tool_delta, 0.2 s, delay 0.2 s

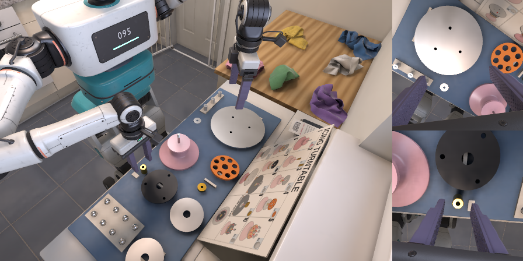R -153 672 393, 0 100 0, -65 0 -76, 46. L 154 517 577, 0 100 0, 7 0 -100, 112. Base. Camera 746, 3 78 62, 100 -4 0

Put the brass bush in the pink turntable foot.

R500500500500500500500 L550469528500501467500 B500500500
